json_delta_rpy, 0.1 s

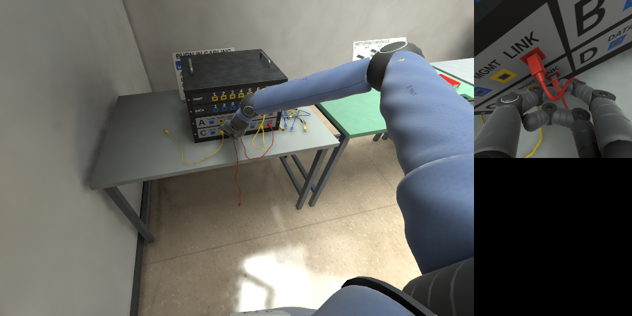R 972 -189 866, 66 4 -75, -39 -83 -40, 0, tips 0 -6 169, 15 20 176, -15 -25 119. Base. Head -14 46. Camera 135 -25 1566, 67 -16 -73, -24 -97 0

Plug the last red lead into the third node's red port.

{"arm": {"position": {"x": 1.1, "y": 0.1, "z": 0.0}}}
